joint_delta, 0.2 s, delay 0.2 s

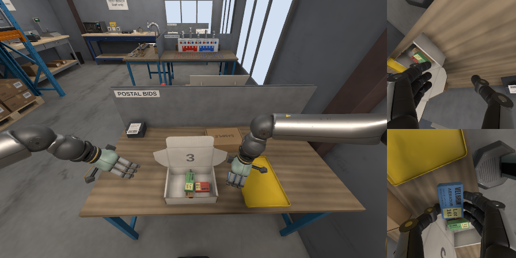R joints 99 46 -113 118 -68 -3 -3, 460 -195 160, 4 8 -100, -96 29 -2, 39, tips 0 -28 144, 23 29 147, 0 29 146, -23 29 147. L joints 83 78 -89 120 -56 4 3, 494 281 216, 28 -42 -86, 64 75 -16, 79, tips 0 49 145, 23 -48 146, 0 -48 146, -23 -48 147. Torso joints 810. Base. Camera 139 -1 744, 75 -2 -66, -3 -100 0

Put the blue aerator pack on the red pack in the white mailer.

R485330509433486517469485t500514496i500491498m500492499r500492499 L500500500499500501499501t500500500i500500500m500500500r500500500 B500500500
